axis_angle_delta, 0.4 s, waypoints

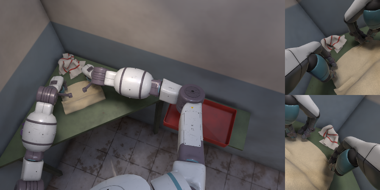R 862 -73 39, 8 0 -100, 97 23 8, 0, tips 21 51 151, 30 67 154, 6 67 154. L 856 96 38, 7 0 -100, -97 21 -7, 10, tips 20 -44 153, 33 -74 156, 5 -74 155. Base. Camera 111 -87 1286, 40 -16 -90, -38 -92 0

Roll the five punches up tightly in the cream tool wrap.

right position: 0.0 0.0 0.0; thumb: 0.0 0.0 0.2; index: 0.0 -0.2 0.1; middle: 0.0 -0.3 0.0
left position: -0.1 0.1 -0.1; rotation: 0.20 0.61 0.77 1.2; gripper: 4.9; thumb: 0.0 2.1 0.0; index: -0.1 -1.8 -0.1; middle: 0.1 -1.8 0.0
base: 0.0 0.0 0.0
